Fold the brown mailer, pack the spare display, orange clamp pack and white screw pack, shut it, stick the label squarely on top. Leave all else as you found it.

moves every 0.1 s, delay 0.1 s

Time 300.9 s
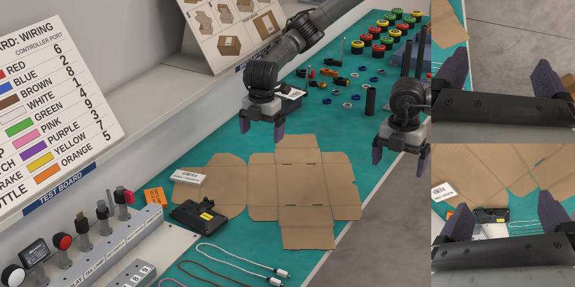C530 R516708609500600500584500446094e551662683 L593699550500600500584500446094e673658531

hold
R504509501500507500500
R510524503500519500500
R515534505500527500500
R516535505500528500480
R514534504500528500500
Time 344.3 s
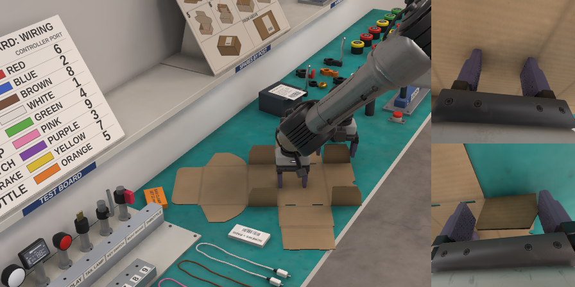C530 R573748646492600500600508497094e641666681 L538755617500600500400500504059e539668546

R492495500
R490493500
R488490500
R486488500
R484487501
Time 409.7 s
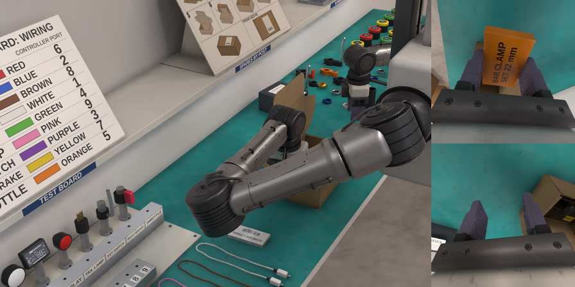C530 R589722660500600500498500400054e668676683 L531721574505599513407500536054e487684498

Re501487497 Le505489496
Re500487497 Le505489496
Re500488497 Le505489496
Re500489496 Le505489497
Re500489496 Le505488497
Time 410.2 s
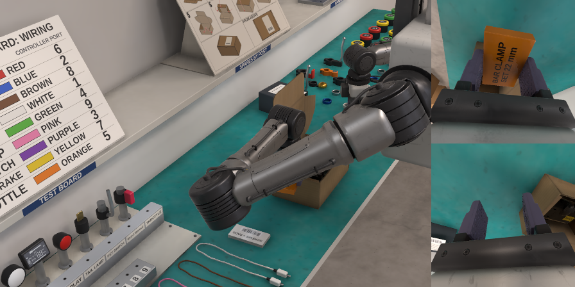C530 R589722660500600500498500400054e668671681 L531721574505599513407500536054e489679496

Re500488496 Le505488497
Re499488496 Le505488497
Re499488496 Le505488498
Re499488496 Le505488498
Re499489496 Le505487498
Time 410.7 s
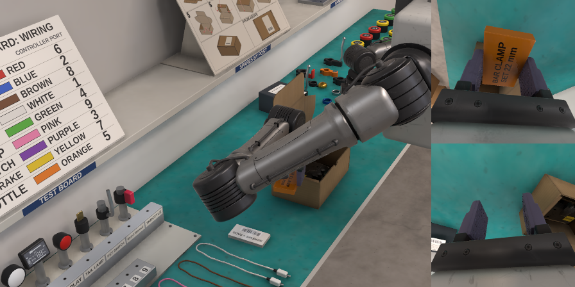C530 R589722660500600500498500400054e668664679 L531721574505599513407500536054e492673495

Re499489495 Le505487498
R500499500e499489495 Le505487498
Re499489496 Le505487499
Re498489496 Le505488499
Re498489495 Le505488499
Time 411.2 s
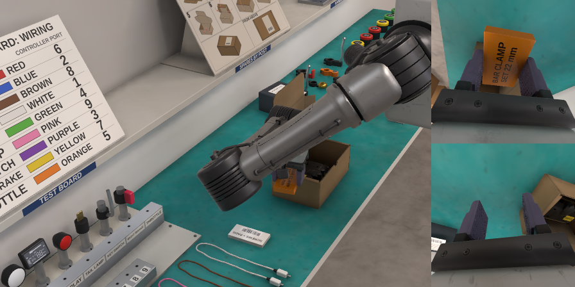C530 R589722660500600500498500400054e668658677 L531721574505599513407500536054e495666494

Re498489495 Le505487499
Re498490495 Le505488500
Re498492496 Le504490500
Re499493497 L500499500e503491500
Re499494497 Le503493500
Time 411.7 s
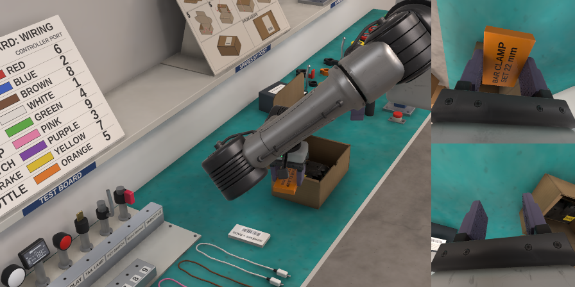C530 R589722660500600500498500400054e667653674 L531721574505599513407500536054e497660494

Re499495498 L500499500e502494500
Re499496498 Le502495500
hold
R500498500e499497499 Le501497500
hold
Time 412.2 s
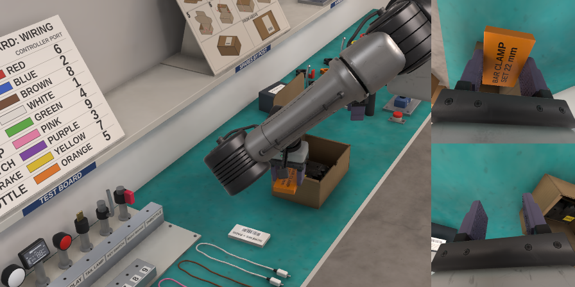C530 R589722660500600500498500400054e666650673 L531721574505599513407500536054e499657494

hold
hold
R500500500
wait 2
L509501520502502499500
L518503540503504499500
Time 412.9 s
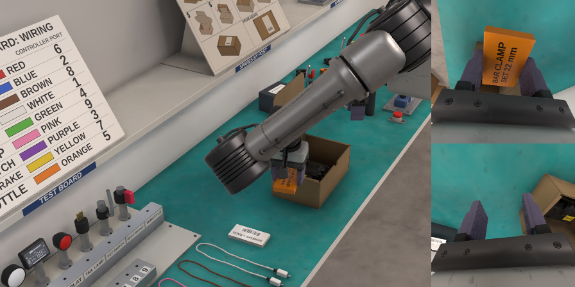C530 R589722660500600500498500400054e666650673 L531721574505599513407500536054e499656494

L523503550504505498500
L522503548504505498500
L521503546504505498500
L521503546504506498500
L521504547504505498500e516503543
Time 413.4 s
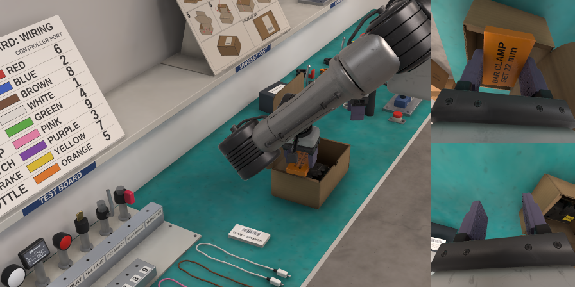C530 R589722660500600500498500400054e666650673 L543723600510598519411501545054e505662516

L520505545504505499500
L517504536503504499500
L512503525502503499500
L506502513
hold
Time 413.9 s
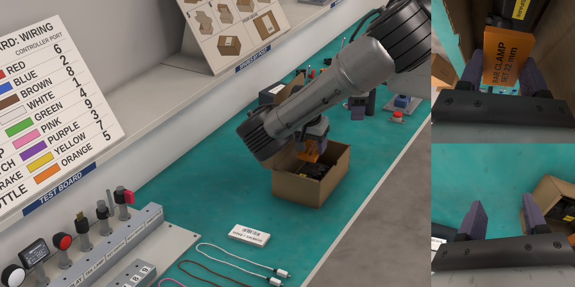C530 R590722660500600500498500400054e666650673 L552726620514596523414500552054e514664534

hold
hold
L497506501496500503500
L495513503491500506500
L495516504489500507500
